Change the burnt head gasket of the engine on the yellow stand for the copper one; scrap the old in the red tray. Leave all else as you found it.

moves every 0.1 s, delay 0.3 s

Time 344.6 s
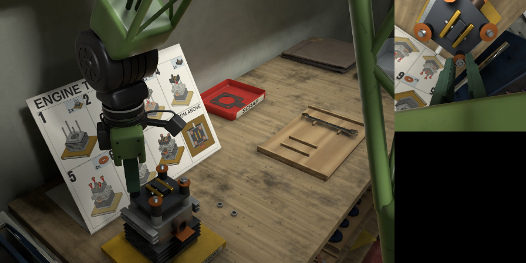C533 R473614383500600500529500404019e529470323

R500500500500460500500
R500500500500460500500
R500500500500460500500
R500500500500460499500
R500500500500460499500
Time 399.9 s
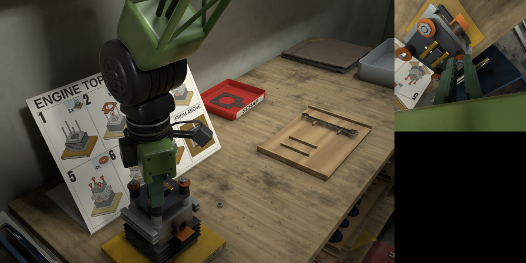C533 R483615373500600500534500406013e537467315

hold
R500499500
R500492500
R501487501500499500500
R504486506500494500500
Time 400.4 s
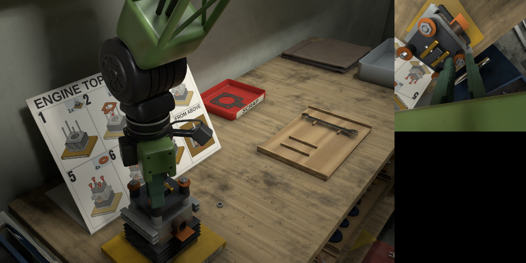C533 R483614373500600500534500406019e537467315

R509488513500488500500
R516490523500481500500
R523493531500475500500
R525498537500472500500
R526503538501470500500
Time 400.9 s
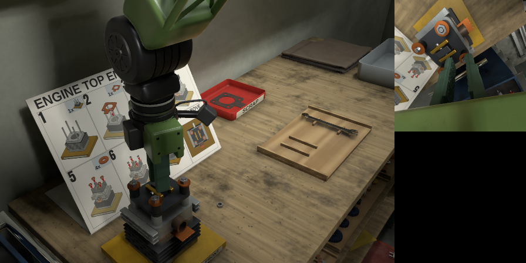C533 R486608377500600500546500411019e541466312

R526510538501469500500
R526516538500469499500
R525523536500469499500
R523531532501468500500
R519538527501467500500
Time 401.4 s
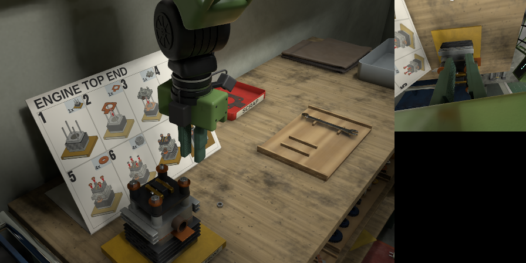C533 R500609396499600500586500449019e543467322

R515543522501467499500
R511547517501467499500
R509548512500467500500
R506546507500470500500
R503540504501474500500
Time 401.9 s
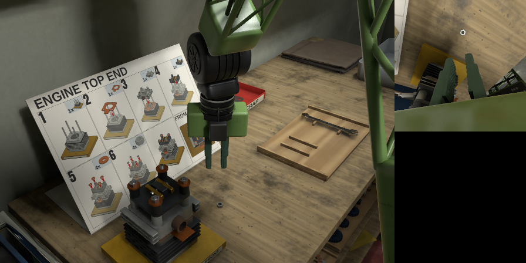C533 R510628412500600500600500508019e540474343

R501529502501481500500
R500519500500488500500
R500509500500494500500
R500503500
hold
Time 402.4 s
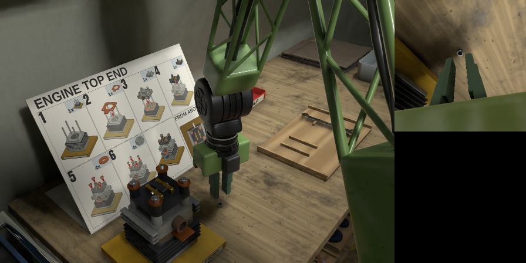C533 R513649415500600500585500553019e534484363

hold
R500506500
R500513500
R500515500
R501512499
R500507499
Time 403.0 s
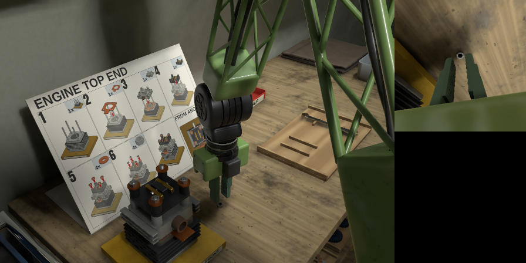C533 R513652415500600500583500555019e533486366

R500503500
R500500500
R500500500500500500481
hold
hold
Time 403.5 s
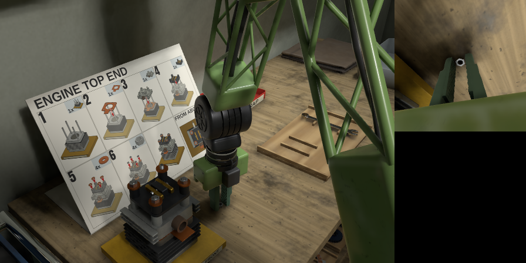C533 R513657415500600500583500555019e531489370

hold
hold
hold
hold
hold
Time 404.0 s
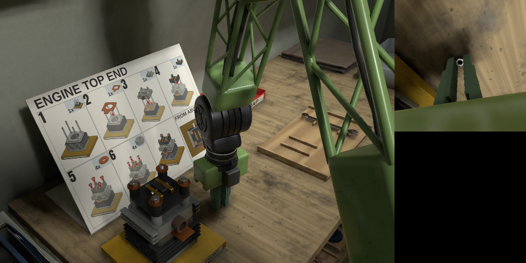C533 R513657415500600500583500555012e531489370

R500501500
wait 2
R500495500500499500500
R500489500500496500500
R500483500500488500500
R500480500500479500500
R499475499500471500500
R498471499500465500500
R497469498500462500500
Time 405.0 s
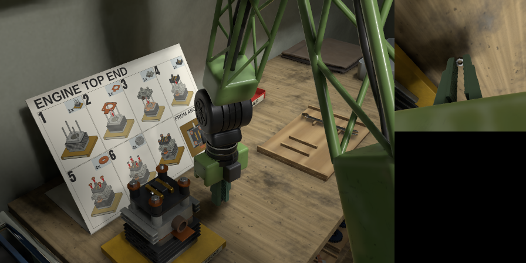C533 R513653415500600500578500562012e532486366

R497468498500461500500
R495468497500461500500
R494469496500461500500
R492470494500461500500
R491470493500461500500
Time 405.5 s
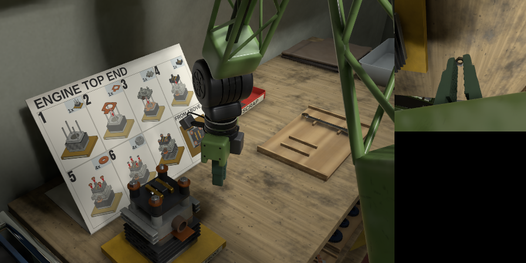C533 R512637414500600500524500597012e537479353

R488471492500461499500
R486473491499462500500
R484475489499462500500
R482478488500461500500
R479482485500461500500
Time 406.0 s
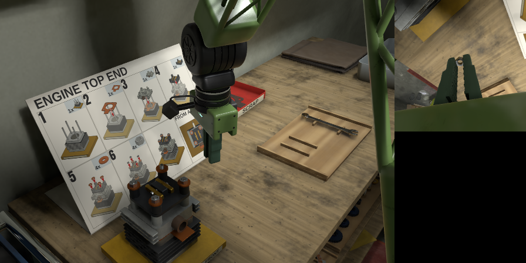C533 R507620411500600501452500587012e540472339

R477486484500461500500
R475491483500461500500
R474496482499462500500
R476502484499465501500
R480505486500469501500
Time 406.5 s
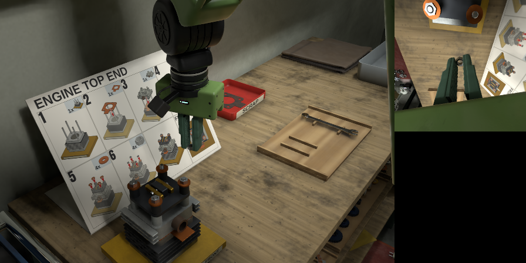C533 R496609403501600500405500532012e540469328

R487506490500477500500
R492507495499486500500
R497504498500493501500
hold
R500500500500500500500
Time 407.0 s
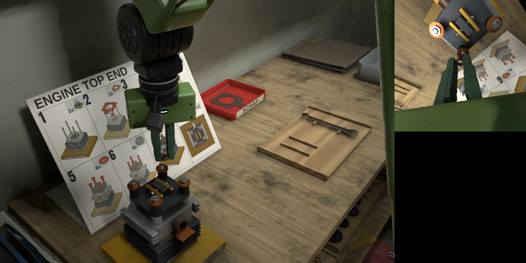C533 R485610395501600500404501472012e536469325

hold
R500501500
R500502499
R500505500
R500506500
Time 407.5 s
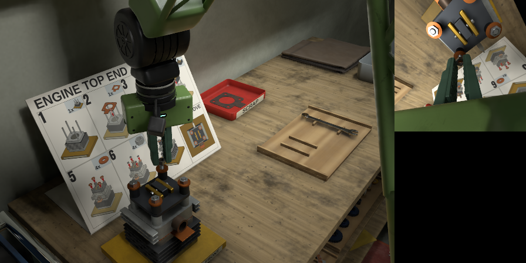C533 R484611395500600500406500466012e535470326

R500505500
R500503500
R500502500500503500500
R500502500500517500500
R500502500500532500500
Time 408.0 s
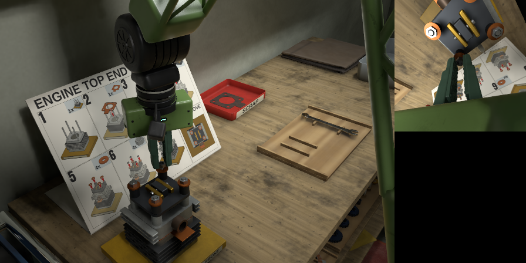C533 R484613395500600500406500466012e534470327

R500502500500539500500
R500502500500541500500
R500502500500541500500
R500502500500541500500
R500502500500541500500
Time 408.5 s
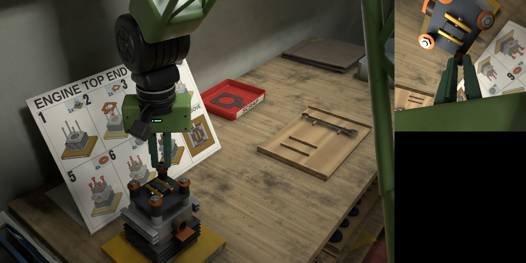C533 R484613395500600500400500505012e534470327

R500502500500541500500
R500502500500541500500
R500502500500541500500
R500502500500541500500
R500502500500541500500
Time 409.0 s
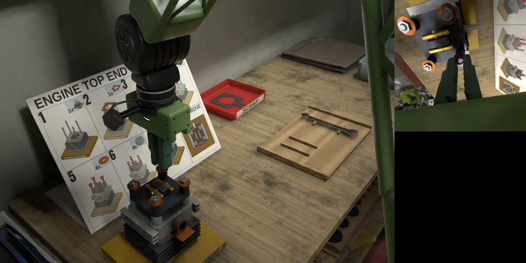C533 R484613395500600500432500573012e534470327

R500502500500541500500
R500502500500541500500
R500502500500541500500
R500502500500541500500
R500502500500541500500
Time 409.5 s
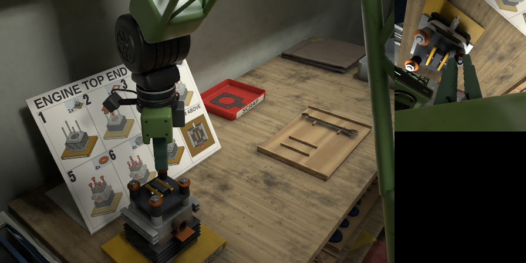C533 R484613395500600500502500600012e534470327

R500502500500541500500
R500502500500541500500
R500502500500541500500
R500502501500541500500
R500502501500541500500
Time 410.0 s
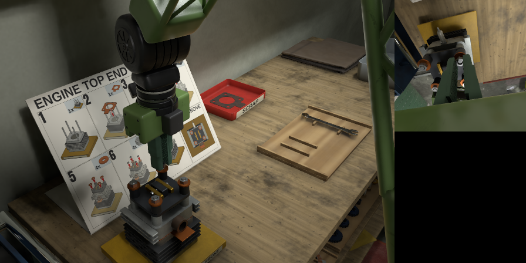C533 R484613394500600500571500571012e534470327

R500502501500541500500
R500502500500541500500
R500502501500541500500
R500502501500541500500
R500502501500541500500
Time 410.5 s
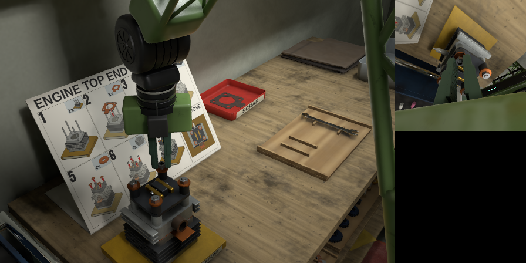C533 R484613394500600500600500502012e534470327

R501502500500541500500
R501502501500541500500
R501502500500541499500
R501502500500541499500
R501502500500541500500
